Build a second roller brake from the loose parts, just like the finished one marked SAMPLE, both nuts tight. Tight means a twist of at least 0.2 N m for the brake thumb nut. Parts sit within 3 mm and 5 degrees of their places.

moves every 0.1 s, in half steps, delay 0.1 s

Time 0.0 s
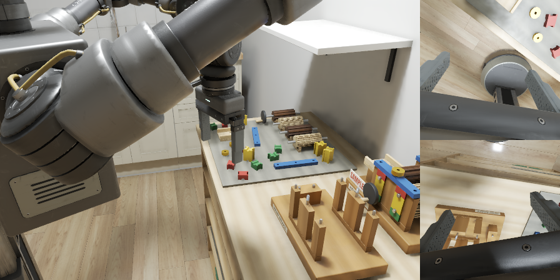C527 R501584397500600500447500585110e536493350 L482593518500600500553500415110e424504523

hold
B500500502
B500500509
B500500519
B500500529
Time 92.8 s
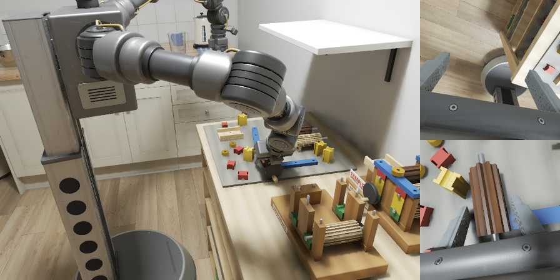C527 R539638473490578561599500516060e517546388 L505593608500600500531500405110e450504628

R498498504442500491500
R500496504438498489500
R499496502438498489500
R501496503443500489500
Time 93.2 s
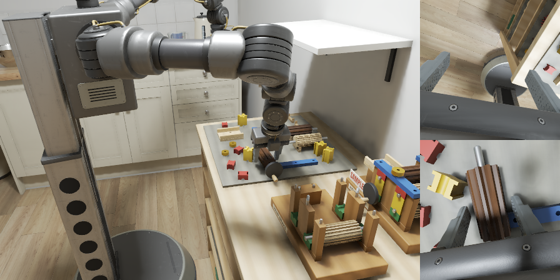C527 R539638474495596527599500516060e525537404 L505593609500600500531500405110e450504628

R502496501453500492500
R500496500470500494500
hold
hold
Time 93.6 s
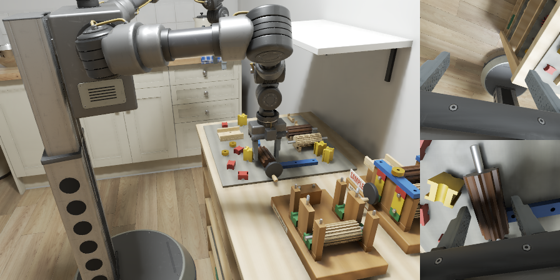C527 R539637475501600500599499516060e529531426 L505593609500600500531500405110e450504628

R501500498
hold
R499502502500500500497
R499508502499500502497
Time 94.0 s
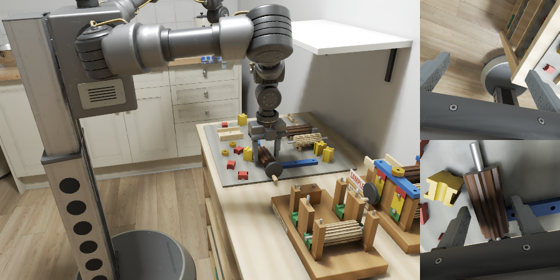C527 R539637474501600500599499516060e529531426 L505593609500600500531500405110e450504628

R500510500499500502460
R500506500500500500460
R500502500500500500460
R500502500500500500490
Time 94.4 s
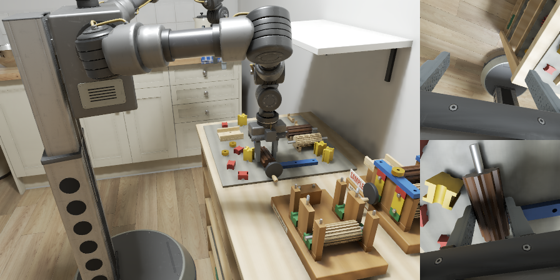C527 R539639474500600500599500516043e530532427 L505593609500600500531500405110e450504628

R500502500500500500490
R500504500500500500490
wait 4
R500486500
R500464500
R499434497
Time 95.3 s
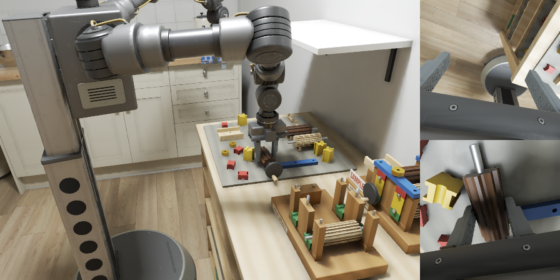C527 R539638474500600500599500516043e530531427 L505593609500600500531500405110e450504628

R499416488500504500500
R500408464501518498500
R500414437502536501500
R501426409502550501500
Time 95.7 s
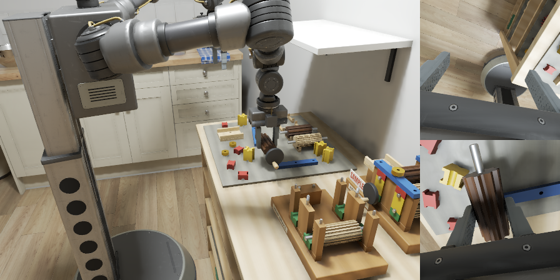C527 R539623472501600500599499512043e528521421 L505593609500600500531500405110e450504628

R504434394502558501500e459462394
R510446386502562501500e453470394
R515454385502566501500
R519460382500566500500
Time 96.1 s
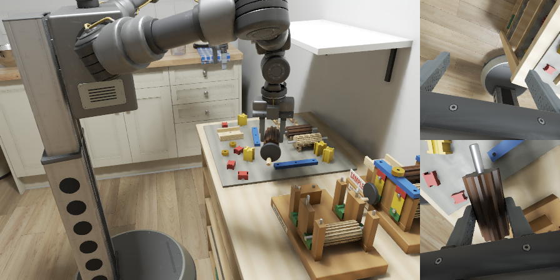C527 R540610452501600502597500475043e520514400 L505593609500600500531500405110e450504628

R524464380500566500500
R531470379501568498500
R537474380501570498500
R546478382501570498500e461508449
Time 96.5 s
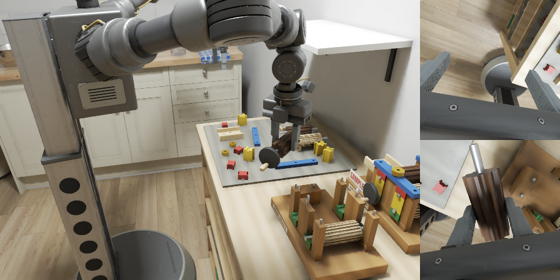C527 R545603429502600503575501434043e509514381 L505593609500600500531500405110e450504628

R551482385499568497500e470506462
R551490394499566497500e482508478
R549502406499560497500
R538524434498542499500
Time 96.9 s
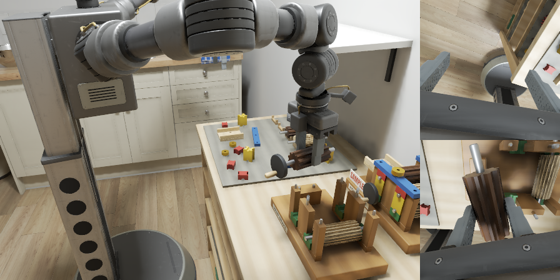C527 R555599404504600502532501405043e502517371 L505593609500600500531500405110e450504628

R521546462498522499500
R510560485498508499500
R504564496
R502564501
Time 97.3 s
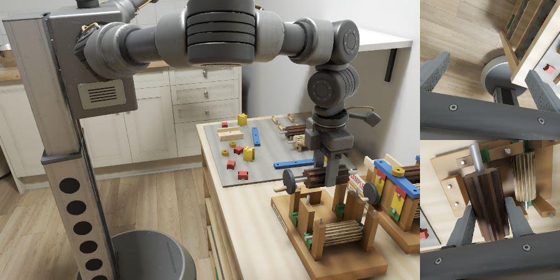C527 R559609397504600501518500402043e504522372 L505593609500600500531500405110e450504628

R500562500
R500556500e508534502
R500546500e504536497
R499530502e502532496
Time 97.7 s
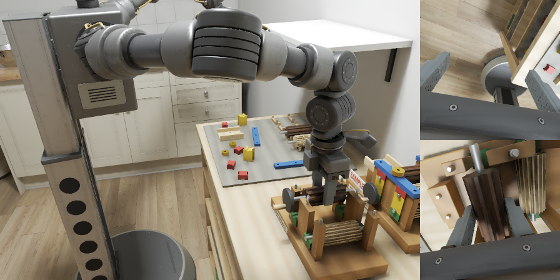C527 R559620397504600501518500402043e505527372 L505593609500600500531500405110e450504628

R500516500
hold
hold
R497498501
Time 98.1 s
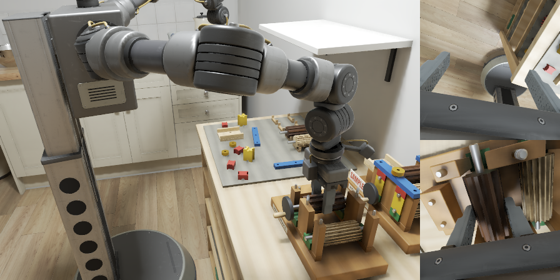C527 R559624397504600501518500402043e505531372 L505593609500600500531500405110e450504628

hold
hold
R500500500
R500502500
R499504502
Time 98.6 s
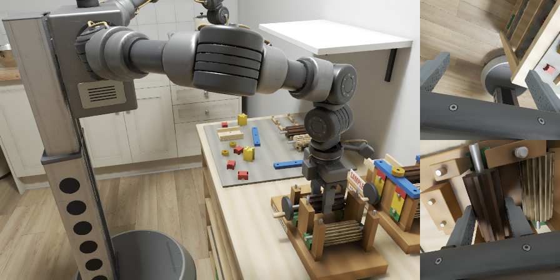C527 R559624397505600501518500402043e505531372 L505593609500600500531500405110e450504628

R499504502
R498506499
R498506499
R498506499
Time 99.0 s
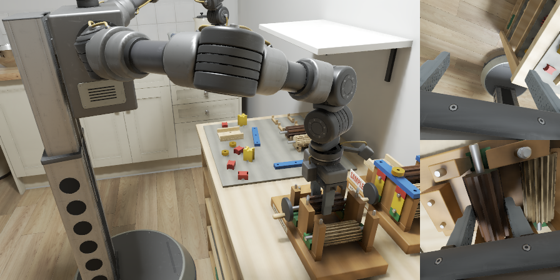C527 R559625397505600501518500402043e505532372 L505593609500600500531500405110e450504628

R500506500
R500506500
R500508500
R500508500
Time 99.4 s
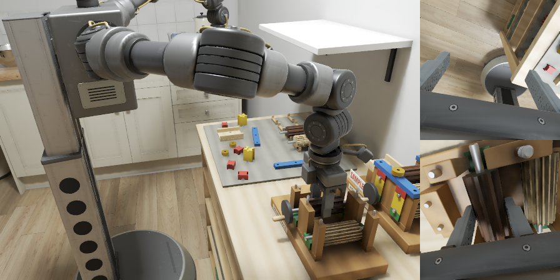C527 R559627397504600501518500402043e506533372 L505593609500600500531500405110e450504628

R500510500
R500510500
R499510502
R499508502
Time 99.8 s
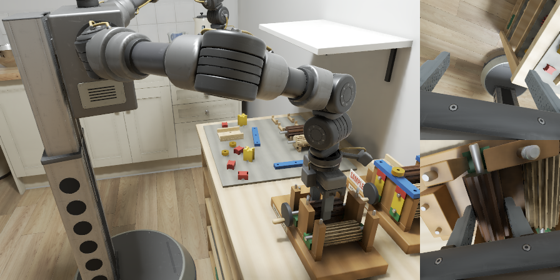C527 R559629397504600501518500402043e506533372 L505593609500600500531500405110e450504628

R500508500
R500506500
hold
hold
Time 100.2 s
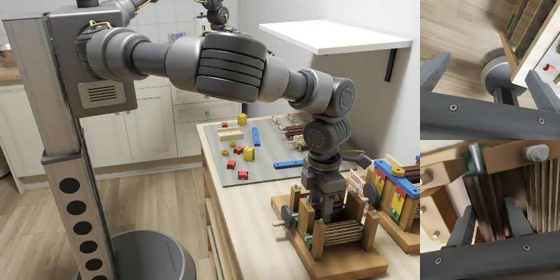C527 R559631397505600501518500402043e506534373 L505593609500600500531500405110e450504628

hold
R498500499500500500510
R498500499500500500509
hold
hold
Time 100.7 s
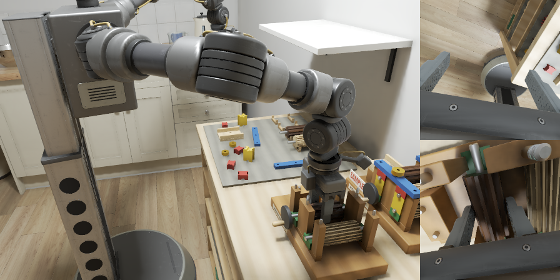C527 R559631397504600501518500402053e506534373 L505593609500600500531500405110e450504628

R500500500
hold
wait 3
R500480500
R500460500
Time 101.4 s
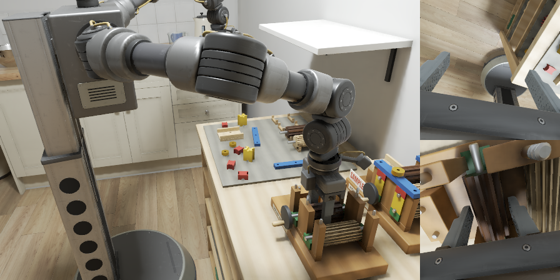C527 R559631397504600501518500402052e506534373 L505593609500600500531500405110e450504628

R500434500
R498420499
R499408502
R499410506500500500485
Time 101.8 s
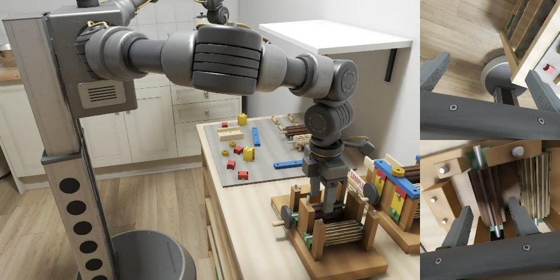C527 R559620397505600501518500402052e504530371 L505593609500600500531500405110e450504628

R490428529499506502500e499464506
R479452555499512502500e506466514
R467484584499518502500e516468526
R460508603501522503500
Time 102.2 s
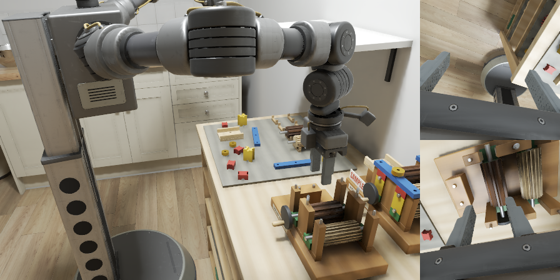C527 R557605402505600501514500401037e503523371 L505593609500600500531500405110e450504628

R456524615501526503500
R455530616501526503500
R455532616501526503500
R456530615501526503500e546504565
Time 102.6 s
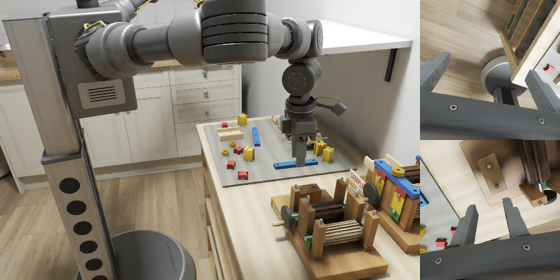C527 R549609423504600500498500400037e510522379 L505593609500600500531500405110e450504628

R456530615501526503500e547504575
R456530615502526501500e547508581
R454532614502526501500e545516585
R456532615503526504500e542516595
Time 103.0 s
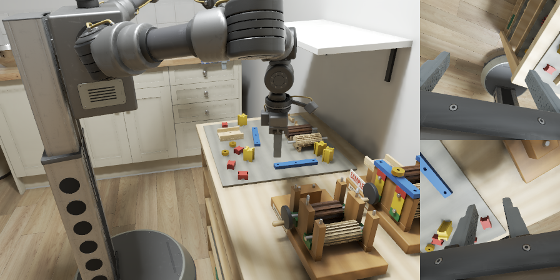C527 R540615445502600499480500402037e519523394 L505593609500600500531500405110e450504628

R457532613503526504500
R456530615501526503500
R458528606501524503500
R464526594502520501500
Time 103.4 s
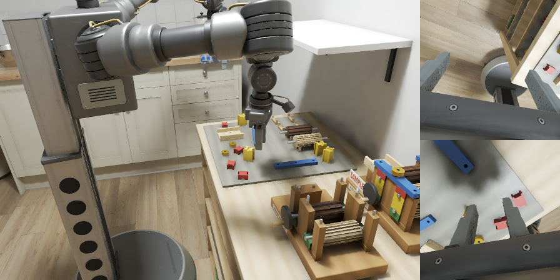C527 R532621468501600500463500407037e527527413 L505593609500600500531500405110e450504628

R474528565502514501500
R484530537500508500500
R494522513500504500500
hold
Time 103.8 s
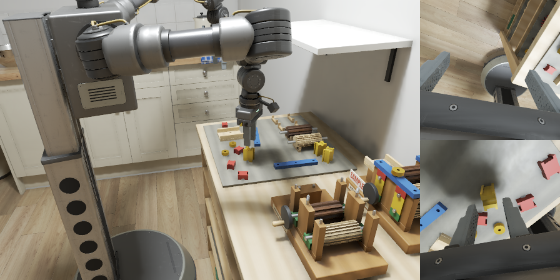C527 R526627482500600499453499412037e530533428 L505593609500600500531500405110e450504628

hold
hold
hold
R500510500
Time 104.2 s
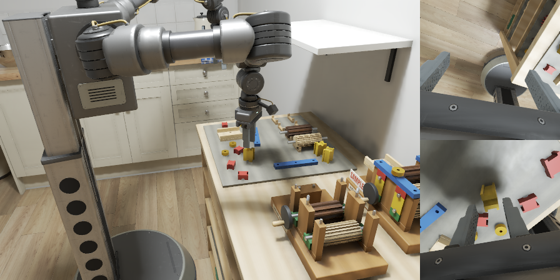C527 R526628482500600500453500412037e530533428 L505593609500600500531500405110e450504628

R500522500500502500500
R500530500
R500530500
R500528500
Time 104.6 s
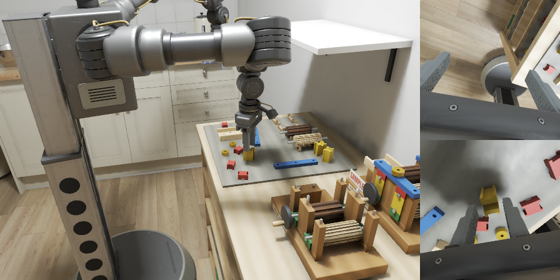C527 R526632482500600500452500412037e530535429 L505593609500600500531500405110e450504628

R498526499
R500516500e503504504
hold
hold
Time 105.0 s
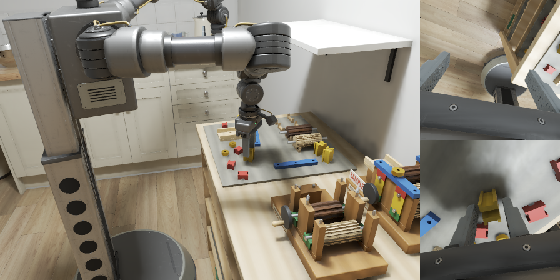C527 R526636482500600500452500412037e530539429 L505593609500600500531500405110e450504628

R498498499500500500463
hold
hold
R500500500
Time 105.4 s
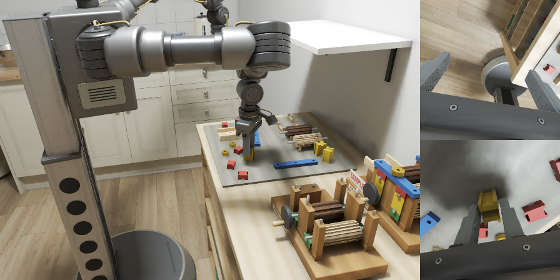C527 R526636482500600500452500412023e530538429 L505593609500600500531500405110e450504628

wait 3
R500502500
hold
hold
R500482500
R499462493500502500500
R498446463500508500500
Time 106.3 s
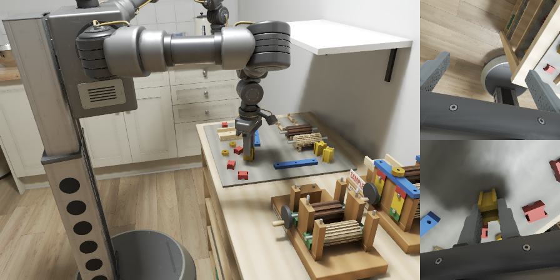C527 R526636482500600500452500412023e530538429 L505593609500600500531500405110e450504628

R495444426500516500500
R501444395500524500500
R508448381500526500500
R520452378499528502500e458464374
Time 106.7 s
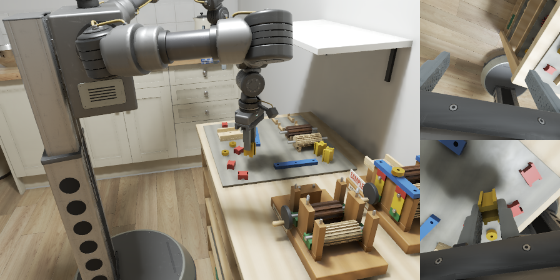C527 R526625470501600500444500417023e528531415 L505593609500600500531500405110e450504628

R530452381499526502500e451456388
R541452386500526500500e446454402
R549450388500528500500e444464410
R555452389498528499500
